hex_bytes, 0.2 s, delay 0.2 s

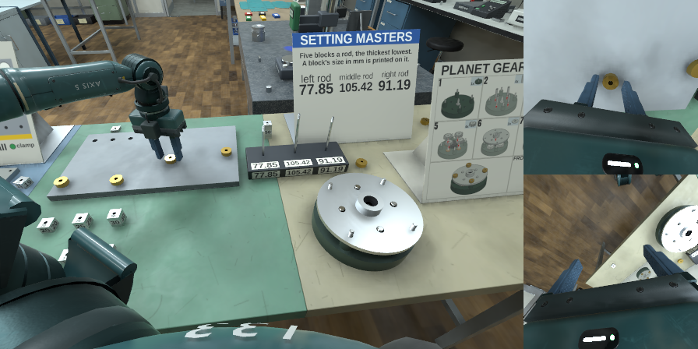R 430 112 74, 0 100 0, -86 0 51, 110. L -237 403 502, 1 100 -1, 98 -1 -18, 42. Base. Head 30 43. Camera 446, 0 69 73, 100 0 0

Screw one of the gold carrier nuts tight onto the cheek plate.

8008008008008008000008008008007FF7FD80AD77800800800800800
